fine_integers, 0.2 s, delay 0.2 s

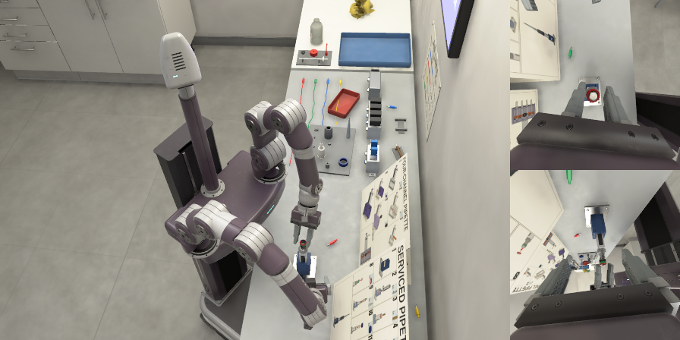R 417 -56 226, -48 58 -66, -77 -64 -1, 94. L 301 59 217, 14 -45 -88, -95 -31 0, 35. Base. Camera 866 -647 1707, -47 44 -76, 76 64 -10
41720,-5586,22556,-23367,10845,10520,9400,30140,5856,21730,22570,-16440,5692,3478,0,0,0

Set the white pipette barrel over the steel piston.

41733,-5619,22561,-23379,10852,10509,9400,29549,9587,22528,23179,-15744,5834,4478,-17,-4,-1
